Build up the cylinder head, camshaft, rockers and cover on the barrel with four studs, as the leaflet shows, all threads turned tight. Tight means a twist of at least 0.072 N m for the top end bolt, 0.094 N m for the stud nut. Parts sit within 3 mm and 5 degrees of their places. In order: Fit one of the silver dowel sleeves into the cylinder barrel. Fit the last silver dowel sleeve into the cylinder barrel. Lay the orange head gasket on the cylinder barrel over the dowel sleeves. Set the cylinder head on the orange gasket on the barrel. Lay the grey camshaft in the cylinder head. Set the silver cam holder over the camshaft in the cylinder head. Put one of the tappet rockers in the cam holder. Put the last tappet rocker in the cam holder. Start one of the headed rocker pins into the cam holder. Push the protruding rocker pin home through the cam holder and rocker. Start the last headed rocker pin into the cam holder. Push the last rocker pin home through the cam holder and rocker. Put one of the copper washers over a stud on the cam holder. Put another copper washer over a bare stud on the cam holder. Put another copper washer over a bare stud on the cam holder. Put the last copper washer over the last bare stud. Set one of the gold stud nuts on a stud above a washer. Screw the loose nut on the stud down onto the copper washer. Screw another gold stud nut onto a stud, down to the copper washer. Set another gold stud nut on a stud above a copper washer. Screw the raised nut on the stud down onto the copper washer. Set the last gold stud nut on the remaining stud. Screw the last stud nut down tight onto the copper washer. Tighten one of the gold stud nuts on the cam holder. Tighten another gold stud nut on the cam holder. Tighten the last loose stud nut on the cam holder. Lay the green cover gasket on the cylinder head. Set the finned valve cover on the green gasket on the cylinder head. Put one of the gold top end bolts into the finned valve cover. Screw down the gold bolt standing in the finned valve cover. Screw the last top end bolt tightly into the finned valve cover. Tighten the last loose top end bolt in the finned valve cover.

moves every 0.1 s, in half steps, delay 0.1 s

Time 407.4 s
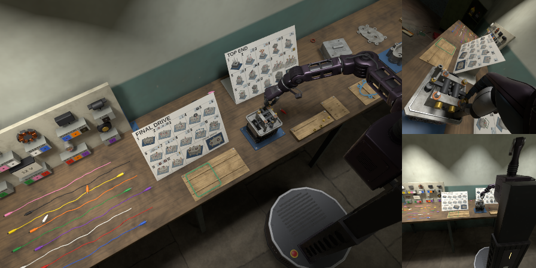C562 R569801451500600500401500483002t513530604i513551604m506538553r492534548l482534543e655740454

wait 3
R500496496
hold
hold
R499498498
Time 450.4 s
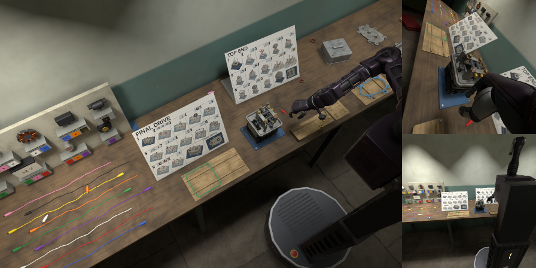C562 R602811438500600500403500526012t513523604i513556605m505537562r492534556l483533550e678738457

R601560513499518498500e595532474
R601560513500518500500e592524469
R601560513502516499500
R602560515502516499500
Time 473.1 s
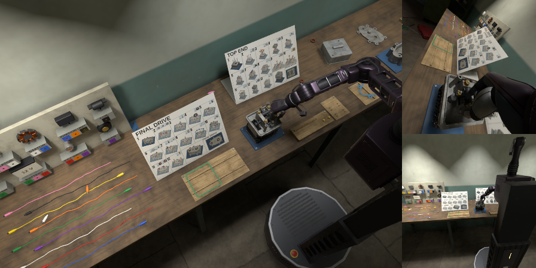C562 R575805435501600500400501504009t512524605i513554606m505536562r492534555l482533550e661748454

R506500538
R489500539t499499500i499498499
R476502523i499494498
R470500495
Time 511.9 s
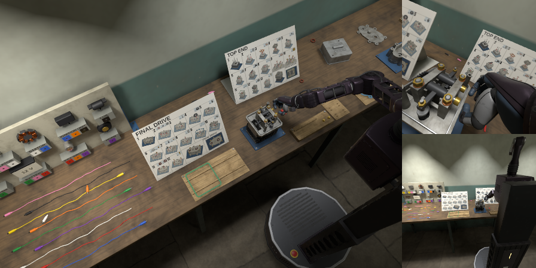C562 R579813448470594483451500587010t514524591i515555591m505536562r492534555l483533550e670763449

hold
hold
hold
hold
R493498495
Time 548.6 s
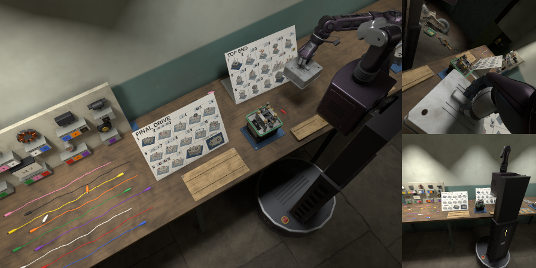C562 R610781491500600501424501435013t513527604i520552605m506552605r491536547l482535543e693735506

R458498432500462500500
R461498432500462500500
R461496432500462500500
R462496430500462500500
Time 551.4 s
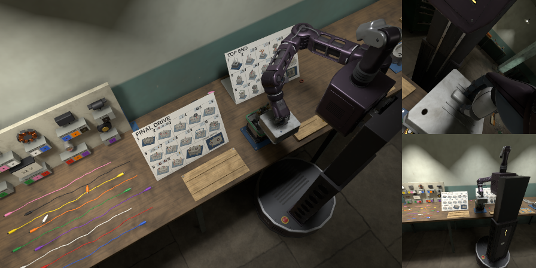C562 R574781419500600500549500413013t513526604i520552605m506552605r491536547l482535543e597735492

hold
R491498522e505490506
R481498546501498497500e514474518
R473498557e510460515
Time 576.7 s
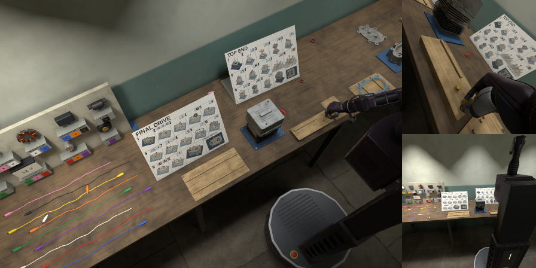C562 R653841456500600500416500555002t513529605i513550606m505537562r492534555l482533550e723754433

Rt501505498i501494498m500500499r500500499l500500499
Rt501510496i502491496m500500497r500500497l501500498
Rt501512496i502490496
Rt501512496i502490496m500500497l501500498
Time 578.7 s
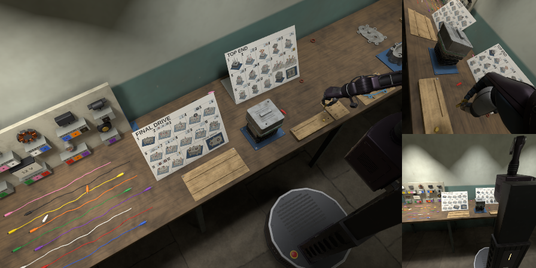C562 R635801450500600501409499542000t513530605i513548605m505538552r491535547l482535543e722740440

R422430475500482500500
R413444470500480500500
R405464468500478500500e410492544
R400480466500476500500
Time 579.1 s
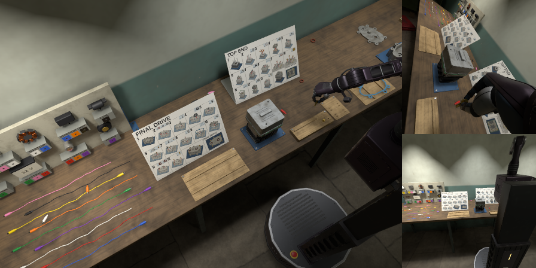C562 R617787444500600500404500529000t513530605i513548605m505538552r491535547l482535543e708737448

R397492465498476501500
R396498463498476501500
R396500463501476502500
R399500464501476502500
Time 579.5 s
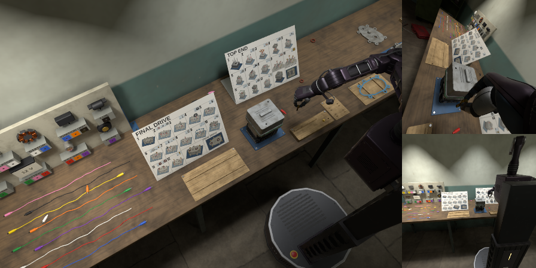C562 R595785437500600499401500510000t513530605i513548605m505538552r491535547l482535543e685738455

R399506464501476502500e394500496
R399514464501476502500
R400522463500476500500
R408528466500478500500
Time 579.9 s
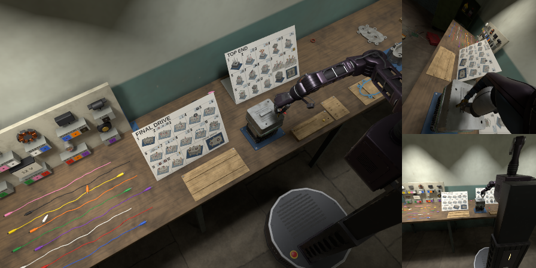C562 R573788430500600500400500492000t513530605i513548605m505538552r491535547l482535543e662738454

R443518480501488502500
R480506492
R501500497501500502500
hold
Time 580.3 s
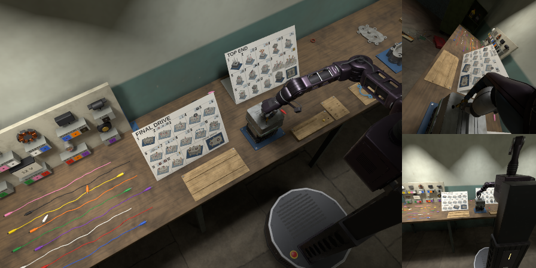C562 R562791426500600500401500484000t513530605i513548605m505538552r491535547l482535543e649741450

hold
hold
hold
R501500497
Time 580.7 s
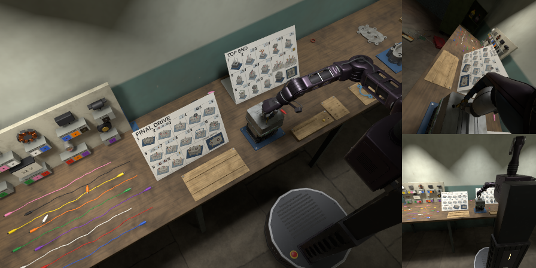C562 R563791427500600500401500484000t513530605i513548605m505538552r491535547l482535543e649741451

hold
R501500497
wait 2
R499506494499498498500
R498512492
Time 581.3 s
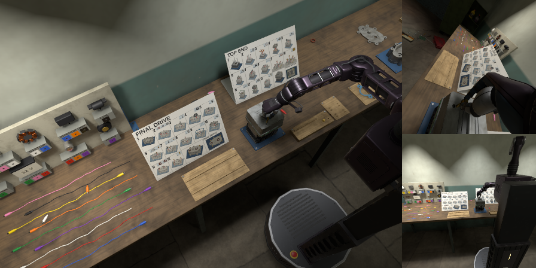C562 R563791426500600500401500484000t513530605i513548605m505538552r491535547l482535543e649741451

hold
R500502496
hold
hold
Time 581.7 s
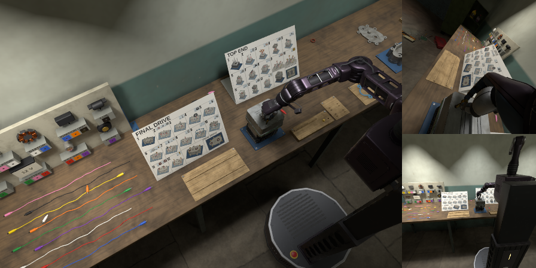C562 R563793426501600499401500483000t513530605i513548605m505538552r491535547l482535543e649742450

hold
hold
R499502498499502498500
R499506498499506498500
R498510496500508500500
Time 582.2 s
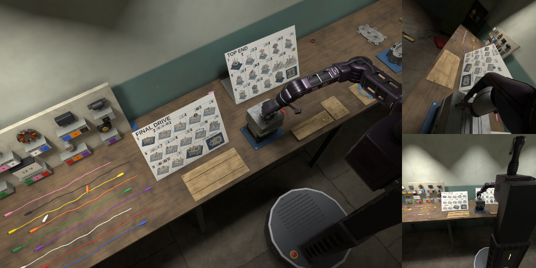C562 R563793426501600499401501484000t513530605i513548605m505538552r491535547l482535543e649742450

R498510496501510502500
R499510498500510500500
R501510497500510500500
R500510496500510500500
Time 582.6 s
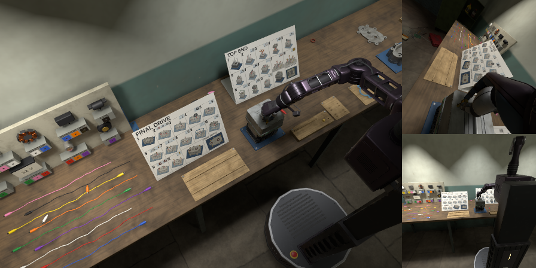C562 R563795426501600499400501492000t513530605i513548605m505538552r491535547l482535543e649744450

R499510498500510500500
R499512498502510499500
R499512498502510499500t500509497r500501500
R498510496500510500500
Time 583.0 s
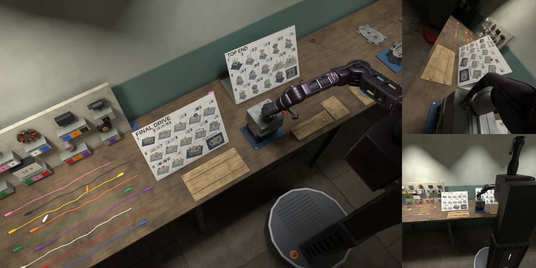C562 R563798426501600499400501499000t513533604i514545604m505538553r491535547l482535543e648746449

R498508496500508500500
R499500498500500500500
R501500497500494500500
R499500498
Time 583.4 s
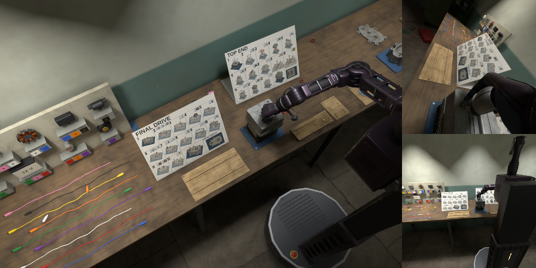C562 R562798426501600498400501502000t513535604i514543604m505538552r491536547l482535543e648747448

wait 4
Rt501505498i501495498m500499501
Rt500499499i500501500m500501503r500500501l501499503
Rt500494501i499507501m500499507r500499504l501498504
R501502497t500492501i499508501m500499508r500498507l500499504
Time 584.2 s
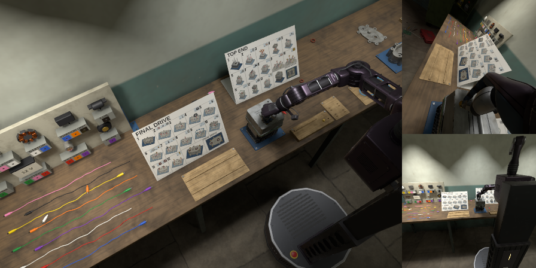C562 R563798426501600499400501501000t513534603i514544604m505538553r491536547l482534544e648747449

Rt500492501i499508501
Rt500492502i499504501m500499503l500500501
Rt500496501m500500502r500500502l500500501
Rt500499500l500500501
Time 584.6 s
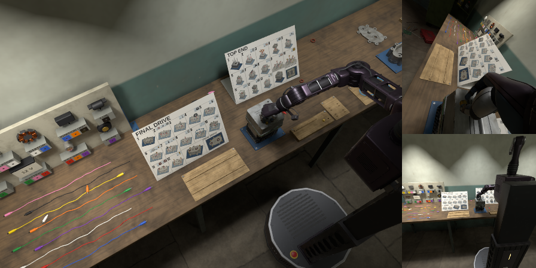C562 R563799426501600498400501501006t513526604i513552605m505537561r491534554l482533548e649747449

R499502498502502499500t500501500l500500501
R501506497503504501500l500500501
R500506487503504501500t500501500
R500502473l501500501
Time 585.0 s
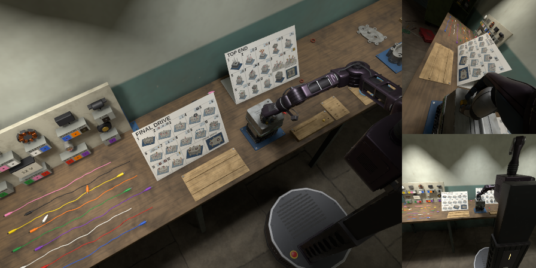C562 R563799426501600499400501502007t513526605i513553606m505537563r491534555l482533549e649748448

R507500478
R517500498
R517500520
R505500536
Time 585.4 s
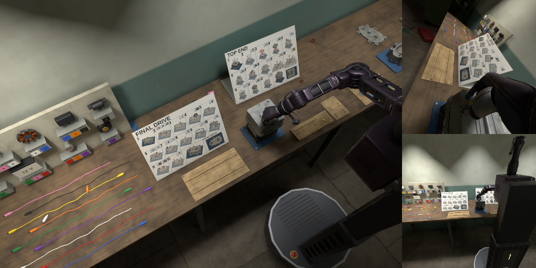C562 R564800423501600500400501503006t513526605i513553606m505537563r491534555l482533550e649749448

R487500536i500497499
R475500522
R473500491
R481498467
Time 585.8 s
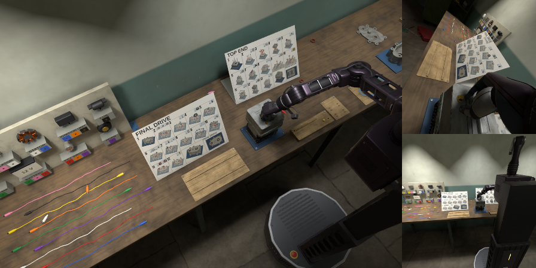C562 R563800429501600500400501503006t513526605i513552605m505537563r491534555l482533550e649748449

R495498460
R512498462
R522500477t507505499
R526500502
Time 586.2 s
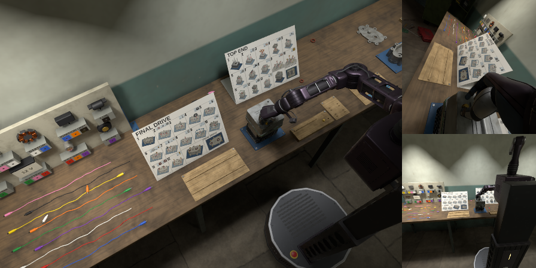C562 R562800423501600500400501503008t510524605i513552605m505537563r491534555l482533550e647749447

R519500524t501501500e522490511
R505500536e513488509
R487500536t499500500i499499500e497488504
R476502523t499500500
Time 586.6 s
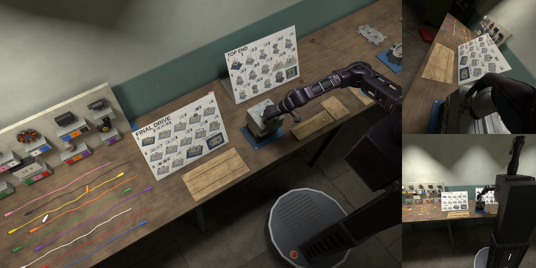C562 R565799425500600500400500503007t513527604i513556606m505537563r491534555l482533550e651748449

R475500495
R481498467
R495498460
R512498462
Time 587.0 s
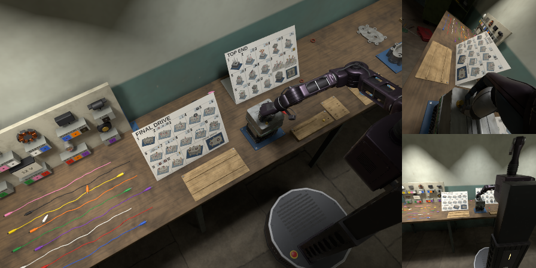C562 R561800427501600500400501503007t509525604i513552605m505537563r491534555l482533550e647748448

R522498477t507504500
R526500502
R518500522t501501500
R505500536
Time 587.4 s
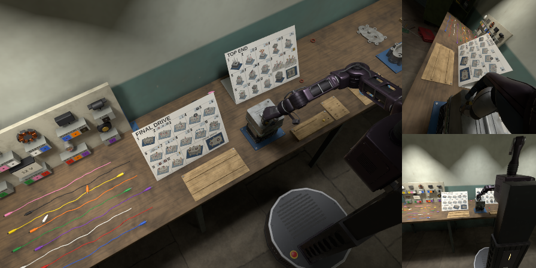C562 R565800423500600500400500503006t513526605i513552605m505537563r491534555l482533550e650749449

R488500538
R474502524
R472500494
R481498467
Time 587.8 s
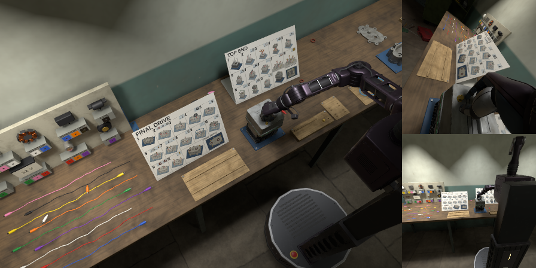C562 R563800429501600500400501503006t513526605i513553606m505537563r491534555l482533550e649748449

R497498459
R512498462
R522498477t507505500e514498506
R526500502
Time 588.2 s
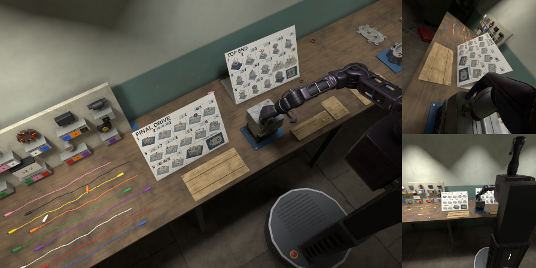C562 R562800423501600500400501503008t511524605i513552606m505537563r491534555l482533550e647749447

R518500522t500501500
R505500536
R488500538
R477502525
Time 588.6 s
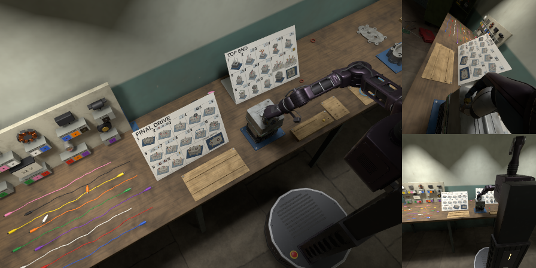C562 R565799425500600500400500503007t513527605i513556606m505537563r491534555l482533550e651748449

R474500493
R481498467
R495498460
R512498462
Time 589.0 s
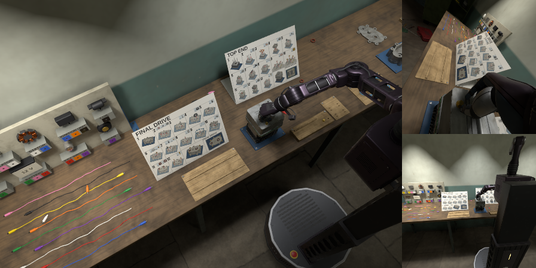C562 R561800427501600500400501503007t509526605i513552606m505537563r491534555l482533550e647748448

R522498477t508504499
R526500502t504503499
R518500522t501501500
R505500536
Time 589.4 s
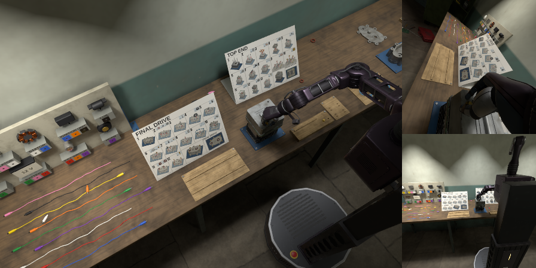C562 R565800423500600500400500503005t513527604i513552606m505537563r491534555l482533550e650749449

R488500538t499499500e497486504
R476502523e480488497
R474500493
R481498467
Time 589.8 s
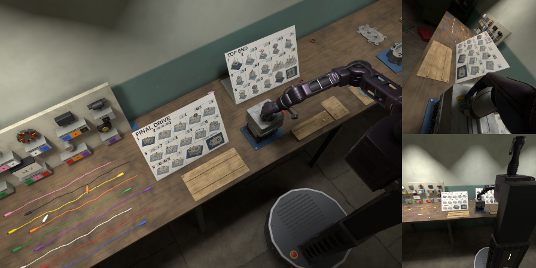C562 R563800429501600500400501503006t513527604i513552606m505537563r491534555l482533550e649747449

R497498459
R512498462t503502500
R521498480t506505500
R526500502
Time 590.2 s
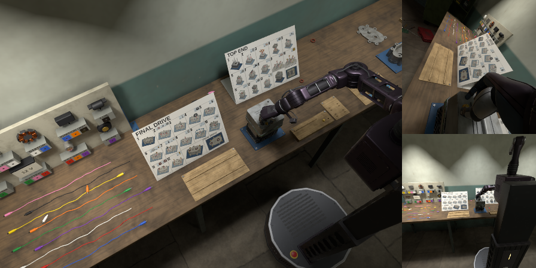C562 R562800423501600500400501503008t511524605i513552606m505537563r491534555l482533550e647748448

R518500522t501501500
R506500538
R488500538
R474502524
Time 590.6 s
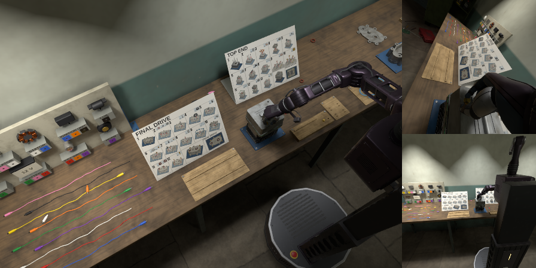C562 R565799425500600500400500503007t513527605i513557606m505537563r491534555l482533550e651748449

R474500493
R481498467
R497498459
R512498462
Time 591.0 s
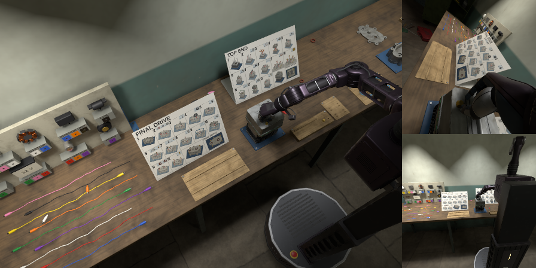C562 R561800427501600500400501503007t510525605i513552606m505537563r491534555l482533550e647748448

R521498480t507504500e514498506
R526500502t502502500e523494511
R518500522e523494511
R505500536e515492508
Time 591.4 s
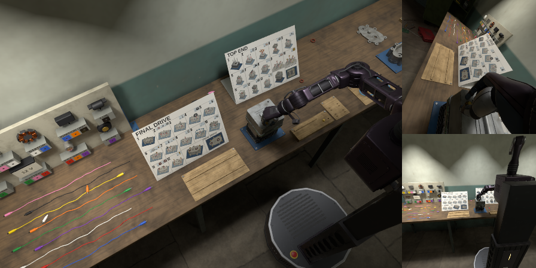C562 R564800423500600500400500503006t513526605i513552606m505537563r491534555l482533550e649748449

R490500537
R477502525
R472500494
R478498466
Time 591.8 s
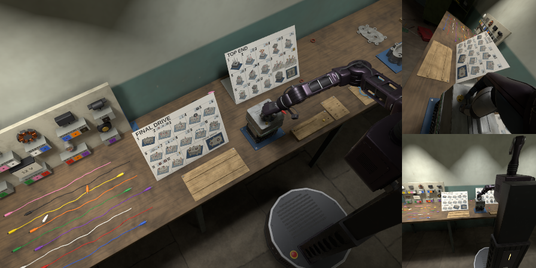C562 R563800429501600500400501503006t513527605i513552606m505537563r491534555l482533550e649746449

R497498459
R514498461
R523500479t507505499
R526500502t502503499
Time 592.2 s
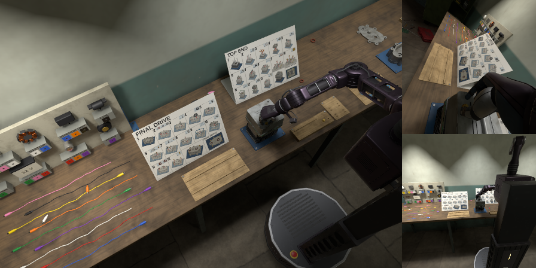C562 R562800423501600500400501503008t511524605i513552606m505537563r491534555l482533550e647748448

R519500511t500501500
hold
hold
R501500502
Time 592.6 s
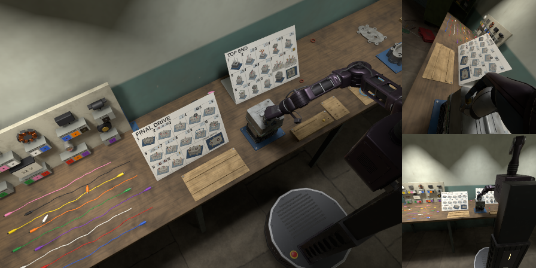C562 R566800423500600500400500503006t513527605i513553606m505537563r491534555l482533550e650748449

hold
R500500513
R497500533i500498499
R488500538
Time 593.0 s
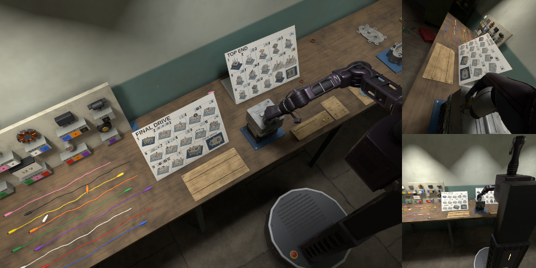C562 R565800424500600499400500503006t513527605i513553606m505537563r491534555l482533550e651748449

R476502528i500494499
R473500496i500497500
R480498465i500500501e475498490
R496498457i500501500
